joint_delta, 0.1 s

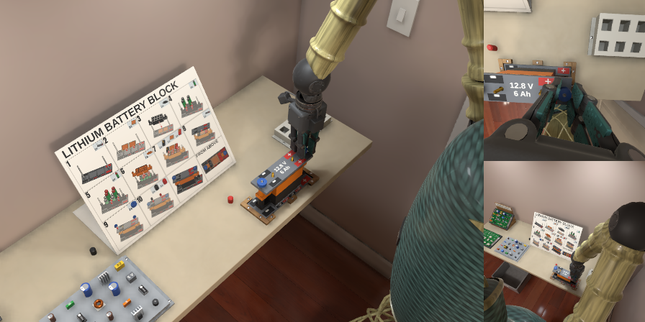R joints 156 14 5 139 -40 -23 70, 492 -233 974, 0 0 -100, -55 -84 0, 21. Torso joints 643. Camera 238 683 1964, 28 -60 -75, -91 -42 0

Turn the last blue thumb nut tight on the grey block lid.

R503452476500625529656491
